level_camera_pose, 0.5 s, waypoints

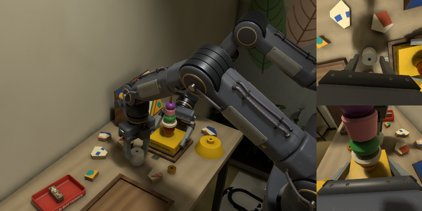R 63 726 936, -43 56 -71, -85 0 53, 110. L -41 718 848, 0 100 0, 77 0 64, 62. Base. Camera 1566, 2 54 84, 100 -4 0
R516682484457556429415500553110 L490679462500600500577500564062 B500500500

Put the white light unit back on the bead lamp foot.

R517677486457556429415501552110 L490685462500600500576500565022
